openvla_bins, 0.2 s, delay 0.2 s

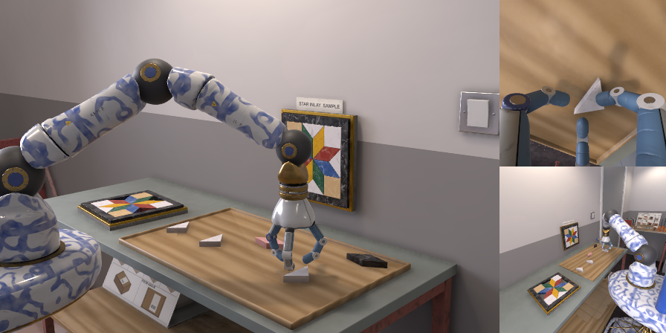R 92 207 1153, 1 98 22, 70 15 -70, 41, tips 0 -28 132, 24 14 133, -25 14 133. Base. Camera 491, -2 -98 -22

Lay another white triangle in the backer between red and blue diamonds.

128 129 128 128 128 128 73 128 128 128 128 128 128 128 128 128 128 128 128
